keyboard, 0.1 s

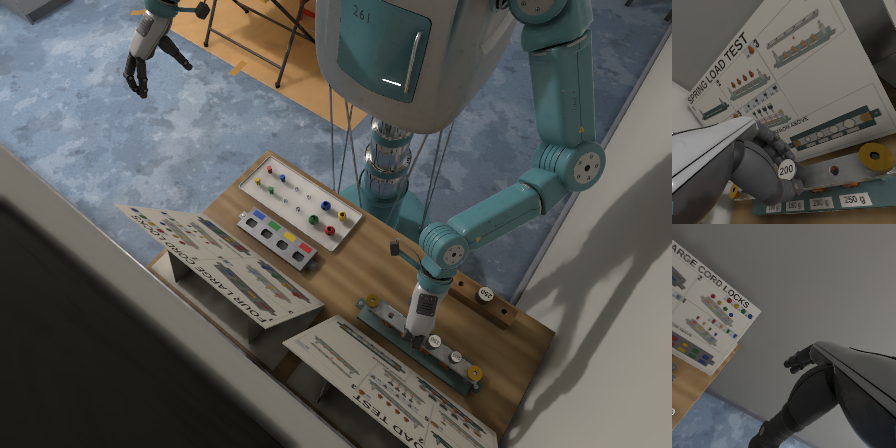R -385 633 700, 0 100 0, -74 0 -68, 96, tips 15 -12 123, 21 106 124, 4 106 125. L 149 867 212, 1 100 0, 21 0 98, 24, tips 15 -24 124, 24 -63 125, 6 -63 126. Base. Camera 974, -1 88 47, 100 1 0

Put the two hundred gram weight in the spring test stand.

L> x14 thumb 0 9 2 index 1 -3 1 middle 0 -4 2
